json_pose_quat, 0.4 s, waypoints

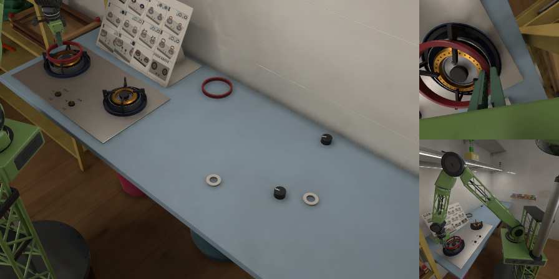R 707 132 933, 0 0 -100, 67 74 -1, 7. Base. Camera -751 -1083 2077, 68 23 -70, 33 -94 0
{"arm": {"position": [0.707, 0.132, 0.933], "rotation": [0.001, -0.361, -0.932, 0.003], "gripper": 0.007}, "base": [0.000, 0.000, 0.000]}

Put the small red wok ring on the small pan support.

{"arm": {"position": [0.707, 0.132, 0.932], "gripper": 0.022}}
